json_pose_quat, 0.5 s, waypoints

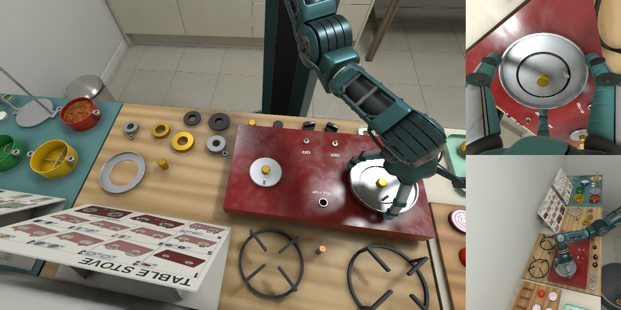R 296 519 86, 0 0 -100, 88 -47 0, 146, tips 0 -82 153, 70 40 153, -70 40 153. Base. Camera 680 435 654, -33 -38 -87, -65 75 -8
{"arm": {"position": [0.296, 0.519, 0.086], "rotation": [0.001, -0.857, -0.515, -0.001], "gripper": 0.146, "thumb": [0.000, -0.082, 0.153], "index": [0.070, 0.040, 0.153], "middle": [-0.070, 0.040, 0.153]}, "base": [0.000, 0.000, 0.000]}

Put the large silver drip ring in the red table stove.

{"arm": {"position": [0.295, 0.518, 0.075], "rotation": [0.001, -0.857, -0.515, 0.000], "gripper": 0.131, "thumb": [0.000, -0.071, 0.156], "index": [0.051, 0.029, 0.158], "middle": [-0.051, 0.029, 0.158]}}
